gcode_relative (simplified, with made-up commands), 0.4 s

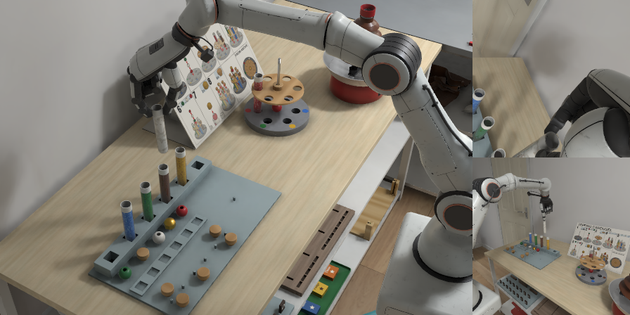R 785 44 306, -1 -3 -100, 87 50 -2, 9, tips 20 46 176, 22 88 178, 9 64 89, -15 61 79, -31 60 72. Base. Camera 115 1178 1290, 29 -70 -66, -92 -38 0

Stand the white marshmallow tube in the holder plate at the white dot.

G91 G1 X-7.6 Y-92.6 Z-2.9 A1.0 B1.3 C-5.7 S0.0
